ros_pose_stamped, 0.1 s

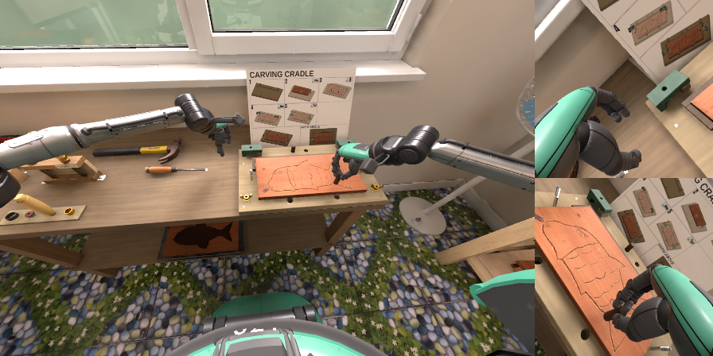R 468 -279 84, 1 -1 -100, 91 42 1, 6, tips 15 35 124, 24 54 125, 6 59 125, -10 43 56, -22 42 51. L 624 86 87, 0 0 -100, -98 18 -1, 50, tips 15 -14 124, 24 -79 125, 6 -79 125, -10 -40 66, -21 -40 59. Base. Head -6 44. Camera 140 -9 511, 61 -8 -79, -10 -99 1
right_pose: {position: {x: 0.4675, y: -0.2789, z: 0.0837}, orientation: {x: 0.539, y: 0.842, z: 0.000, w: 0.006}}
right_gripper: {position: 0.0063}
right_thumb: {thumb_x: 0.0150, thumb_y: 0.0350, thumb_z: 0.1241}
right_index: {index_x: 0.0236, index_y: 0.0541, index_z: 0.1250}
right_middle: {middle_x: 0.0058, middle_y: 0.0586, middle_z: 0.1252}
right_ring: {ring_x: -0.0100, ring_y: 0.0428, ring_z: 0.0560}
right_little: {little_x: -0.0219, little_y: 0.0419, little_z: 0.0507}
left_pose: {position: {x: 0.6244, y: 0.0859, z: 0.0866}, orientation: {x: -0.642, y: 0.767, z: -0.003, w: 0.001}}
left_gripper: {position: 0.0500}
left_thumb: {thumb_x: 0.0153, thumb_y: -0.0144, thumb_z: 0.1242}
left_index: {index_x: 0.0237, index_y: -0.0794, index_z: 0.1255}
left_middle: {middle_x: 0.0060, middle_y: -0.0793, middle_z: 0.1248}
left_ring: {ring_x: -0.0100, ring_y: -0.0401, ring_z: 0.0658}
left_little: {little_x: -0.0211, little_y: -0.0395, little_z: 0.0592}
base: {forward: 0.0000, left: 0.0000, turn_left: 0.000}
head: {pan: -0.106, tilt: 0.767}

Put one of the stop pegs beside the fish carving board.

right_pose: {position: {x: 0.4377, y: -0.2848, z: 0.0713}, orientation: {x: 0.538, y: 0.843, z: -0.001, w: 0.000}}
right_gripper: {position: 0.0000}
right_thumb: {thumb_x: 0.0162, thumb_y: 0.0503, thumb_z: 0.1189}
right_index: {index_x: 0.0220, index_y: 0.0473, index_z: 0.1223}
right_middle: {middle_x: 0.0056, middle_y: 0.0501, middle_z: 0.1212}
right_ring: {ring_x: -0.0102, ring_y: 0.0425, ring_z: 0.0558}
right_little: {little_x: -0.0213, little_y: 0.0411, little_z: 0.0512}
left_pose: {position: {x: 0.6246, y: 0.0861, z: 0.0865}, orientation: {x: -0.642, y: 0.767, z: -0.003, w: 0.001}}
left_gripper: {position: 0.0502}
left_thumb: {thumb_x: 0.0154, thumb_y: -0.0141, thumb_z: 0.1242}
left_index: {index_x: 0.0237, index_y: -0.0795, index_z: 0.1255}
left_middle: {middle_x: 0.0060, middle_y: -0.0794, middle_z: 0.1248}
left_ring: {ring_x: -0.0101, ring_y: -0.0400, ring_z: 0.0658}
left_little: {little_x: -0.0208, little_y: -0.0396, little_z: 0.0592}
base: {forward: 0.0002, left: 0.0000, turn_left: 0.001}
